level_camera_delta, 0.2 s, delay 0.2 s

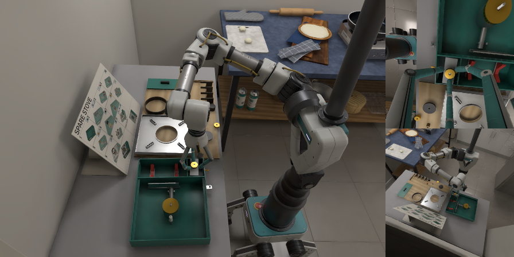R 38 878 586, 0 100 -1, -93 0 37, 33, tips 0 -23 199, 20 12 199, -20 11 199. Base. Camera 963, 3 75 66, 100 -4 0

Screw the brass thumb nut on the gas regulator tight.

R500502500500369501494t500504500i496498500m504498500 B500500500
